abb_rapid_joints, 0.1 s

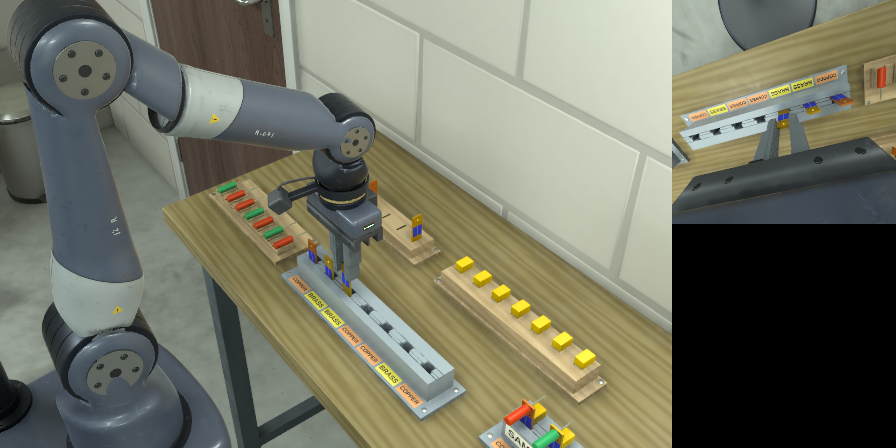R joints 9 14 104 0 62 -5, 396 -53 92, 0 0 -100, 8 100 0, 17. Torso joints 463. Base. Camera -112 -703 827, 47 62 -62, 77 -63 -4
MoveAbsJ [9.1,13.6,104.4,0.1,62.0,-4.5], vmax, fine, tool0;
g_MoveTo 16.7;
Set_torso [463.4];
Set_base [0.0,0.0,0.0];

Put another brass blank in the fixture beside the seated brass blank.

MoveAbsJ [9.1,14.6,105.4,0.1,59.8,-4.6], vmax, fine, tool0;
g_MoveTo 0.0;
Set_base [0.0,0.1,0.0];
